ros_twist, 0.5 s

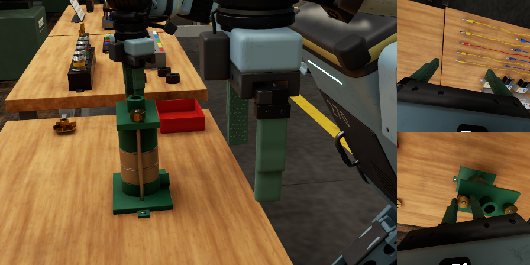R 524 -155 206, 0 0 -100, -45 89 0, 29. L 420 458 327, 0 0 -100, 0 100 0, 110. Base. Camera 520 867 516, -12 -92 -37, -99 13 -1

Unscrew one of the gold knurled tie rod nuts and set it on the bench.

right_twist: {linear: {x: 0.000, y: 0.002, z: 0.000}, angular: {x: -0.01, y: 0.02, z: -2.22}}
right_gripper: {position: 0.044}
left_twist: {linear: {x: 0.000, y: 0.000, z: 0.000}, angular: {x: 0.00, y: 0.00, z: 0.00}}
left_gripper: {position: 0.110}
cmd_vel: {linear: {x: 0.000, y: 0.000}, angular: {z: 0.000}}
